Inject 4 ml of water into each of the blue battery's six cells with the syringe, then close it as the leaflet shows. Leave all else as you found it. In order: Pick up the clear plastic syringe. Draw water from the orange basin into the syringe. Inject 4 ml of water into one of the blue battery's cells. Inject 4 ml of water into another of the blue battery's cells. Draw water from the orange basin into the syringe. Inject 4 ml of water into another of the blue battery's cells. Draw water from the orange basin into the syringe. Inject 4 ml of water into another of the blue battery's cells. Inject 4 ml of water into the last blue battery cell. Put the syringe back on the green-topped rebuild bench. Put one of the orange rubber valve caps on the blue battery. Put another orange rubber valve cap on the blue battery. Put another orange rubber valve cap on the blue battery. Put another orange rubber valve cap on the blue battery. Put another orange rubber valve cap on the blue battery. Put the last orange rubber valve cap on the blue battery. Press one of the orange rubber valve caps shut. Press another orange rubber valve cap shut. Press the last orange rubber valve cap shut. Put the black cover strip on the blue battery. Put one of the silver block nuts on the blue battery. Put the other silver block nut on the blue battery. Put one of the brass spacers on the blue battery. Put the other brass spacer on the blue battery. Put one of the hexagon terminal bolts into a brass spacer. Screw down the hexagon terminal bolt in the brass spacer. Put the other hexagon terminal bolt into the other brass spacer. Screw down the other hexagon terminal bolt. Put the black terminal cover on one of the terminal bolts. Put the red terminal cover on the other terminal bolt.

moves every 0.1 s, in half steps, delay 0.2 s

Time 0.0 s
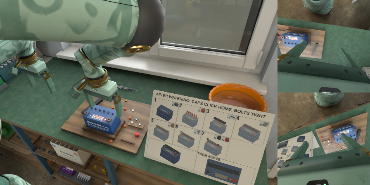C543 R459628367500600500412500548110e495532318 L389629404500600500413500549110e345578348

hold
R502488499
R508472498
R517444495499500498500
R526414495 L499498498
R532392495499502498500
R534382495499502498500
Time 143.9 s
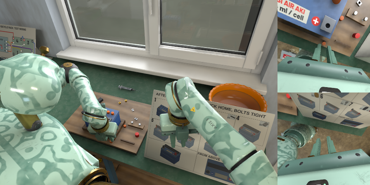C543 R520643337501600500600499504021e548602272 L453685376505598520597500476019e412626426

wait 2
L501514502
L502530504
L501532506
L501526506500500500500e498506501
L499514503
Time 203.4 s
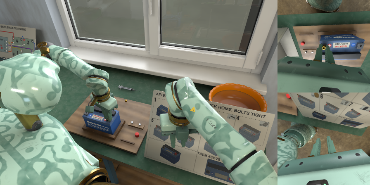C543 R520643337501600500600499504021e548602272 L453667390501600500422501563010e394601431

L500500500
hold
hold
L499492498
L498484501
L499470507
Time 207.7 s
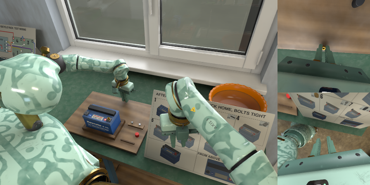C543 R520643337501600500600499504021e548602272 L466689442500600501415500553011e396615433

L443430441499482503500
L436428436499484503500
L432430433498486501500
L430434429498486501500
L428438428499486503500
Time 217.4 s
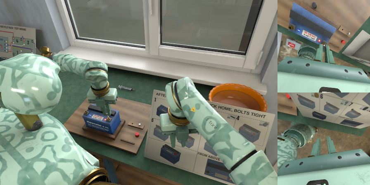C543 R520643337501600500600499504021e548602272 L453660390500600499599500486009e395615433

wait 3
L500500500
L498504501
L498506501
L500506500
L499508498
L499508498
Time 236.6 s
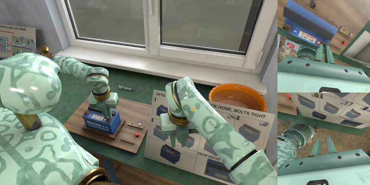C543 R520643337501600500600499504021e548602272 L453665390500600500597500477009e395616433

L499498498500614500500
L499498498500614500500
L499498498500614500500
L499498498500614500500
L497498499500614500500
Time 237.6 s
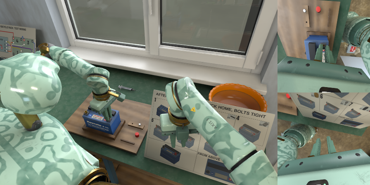C543 R520643337501600500600499504021e548602271 L454665390500600500421499439009e394602431

L500498500500614500500
L500498500500614500500
L500498500499614498500
L500498500499614498500
L500498500502614499500
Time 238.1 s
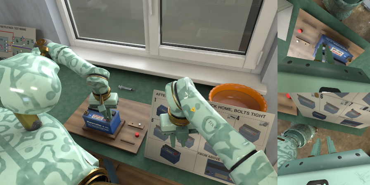C543 R520643337501600500600499504021e548602272 L453665390500600499409500542009e394597430

L500498500502602499500
L500498500500584500500
L500498500500554500500
L500498500500522500500
hold
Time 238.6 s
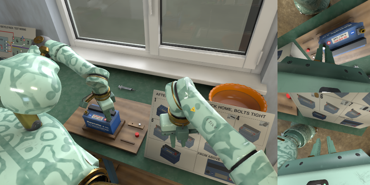C543 R520643337501600500600499504021e548602272 L453665390500600500461500592009e394594429

hold
L502498499502500499510
L502498499502500499509
L500498500500500500500
hold
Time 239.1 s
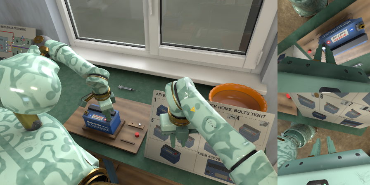C543 R520643337501600500600499504021e548602272 L454665390500600500463500593018e395593429

L497500499500490500500
L499498498500450500500
L499498498500410500500
L500500500500392500500
L500500500500390500500
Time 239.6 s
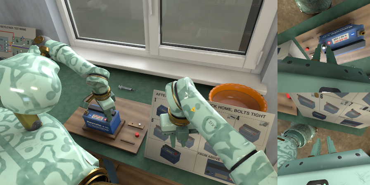C543 R520643337501600500600499504021e548602272 L453665390499600500425500566018e395595429

L500498500500390500500
L497498499500390500500
L499500498501390497500
L499500498502390499500
L499500498500390500500
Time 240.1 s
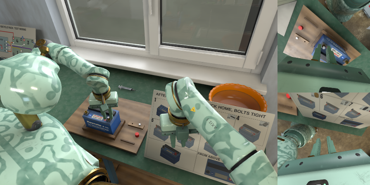C543 R520643337501600500600499504021e548602272 L454665390500600500402500478018e394599430

L500500500500390500500
L498498501500390500500
L497498499500390500500
L499500498500392500500
L500500500500392500500
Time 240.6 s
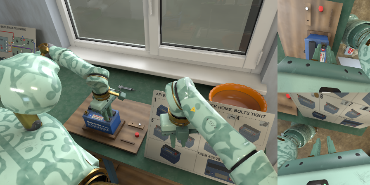C543 R520643337501600500600499504021e548602272 L453665390500600500480500402018e394604432

L500500500500390500500e502530504
L499500498500390500500
L499500498502390499500
L499498498502390499500
L499500498500390500500
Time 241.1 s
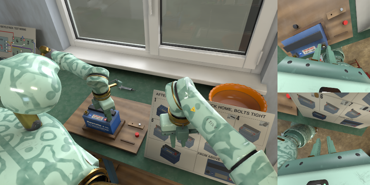C543 R520643337501600500600499504021e548602271 L453665390500600500568500426018e395611432

L500500500500402500482
L500500500500442500500
hold
L499498498500498500500
L499498498500512500500
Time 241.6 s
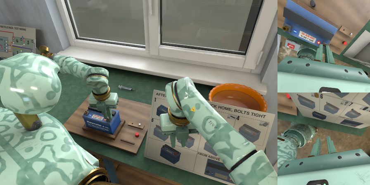C543 R520643337501600500600499504021e548602271 L453665390500600500599500486009e395616433

L499498498500554500500
L499498498500594500500
L499498498500612500500
L499498498500614500500
L499498498500614500500
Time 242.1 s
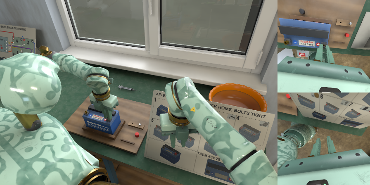C543 R520643337501600500600499504021e548602272 L454665390500600500573500432009e395612432

L499498498500614500500
L499498498500614500500
L500498500500614500500
L500498500500614500500
L500498500500614500500
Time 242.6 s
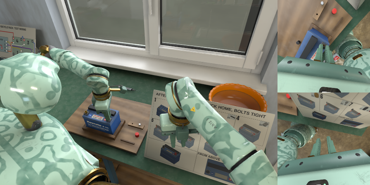C543 R520643337501600500600499504021e548602272 L454665390500600500464499407009e395605432

L500498500500614500500
L500498500502614499500
L500498500501616497500
L500498500500616500500
L500498500500614500500
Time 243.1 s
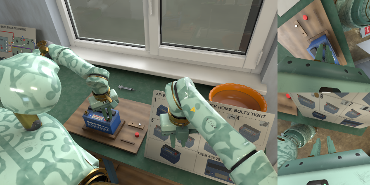C543 R520643337501600500600499504021e548602272 L453665390500600500401500490009e394599430

L500498500500614500500
L500498500500614500500
L500498500500610500500
L500498500502592499500
L500498500502570499500
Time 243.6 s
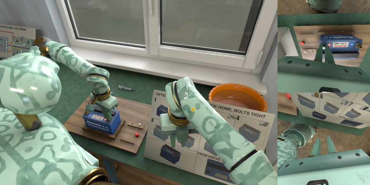C543 R520643337501600500600499504021e548602272 L453665390500600499435500576009e394594429

L500498500500538500500
L500498500500512500500
hold
hold
L500498500500500500510
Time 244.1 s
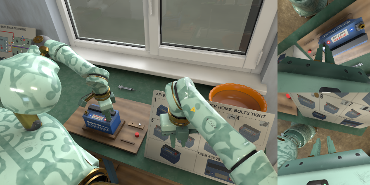C543 R520643337501600500600499504021e548602271 L453665390500600500464500593009e394593429

L500498500500500500509
hold
hold
L499498498500488500500
L499498498500448500500
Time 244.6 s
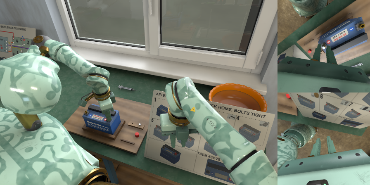C543 R520643337501600500600499504021e548602271 L453665390500600500462500593018e394593429

L499500498500410500500
L500500500500394500500
L498498501500390500500
L499498498500390500500
L499500498500390500500
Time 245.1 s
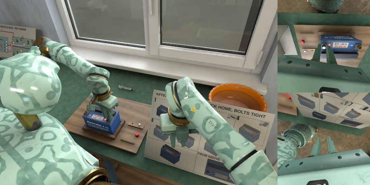C543 R520643337501600500600499504021e548602272 L454665390500600500408500540018e394596430

L500500500500390500500
L498500501500390500500
L499500498500390500500
L499500498500390500500
L499498498500390500500
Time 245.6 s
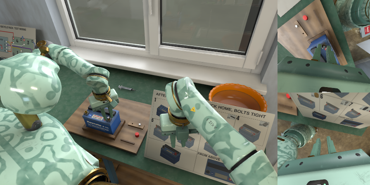C543 R520643337501600500600499504021e548602271 L453665390500600500420499440018e394601431

L500500500502390499500
L500500500502390499500
L499500498500390500500
L499498498500390500500
L497498499500390500500e502530504
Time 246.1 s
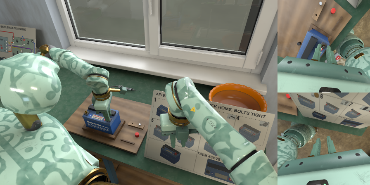C543 R520643337501600500600499504021e548602271 L454665390500600500512500401018e395606432

L497500499500392500500
L500500500500392500500
L500500500500390500500
L499500498500400500482
L499500498500442500500
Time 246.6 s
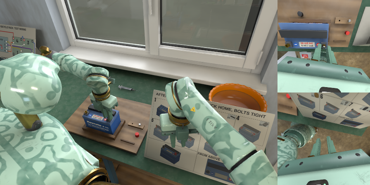C543 R520643337501600500600499504021e548602272 L453665390500600500592500461018e395614433

L500500500500482500500
hold
L500500500500512500500
L500500500500554500500
L499500498500594500500
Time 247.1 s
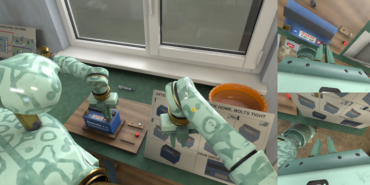C543 R520643337501600500600499504021e548602272 L453665390500600500598500482009e395616433

L499500498502610499500
L499498498502614499500
L500498500500616500500
L500498500500614500500
L500498500500614500500
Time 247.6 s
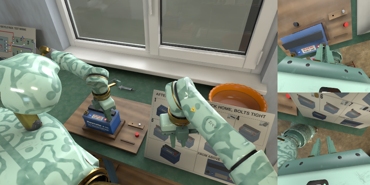C543 R520643337501600500600499504021e548602272 L453665390500600500538500407009e395608432

L500498500500614500500
L499498498502614499500
L499498498502614499500
L499498498500614500500
L500498500500614500500
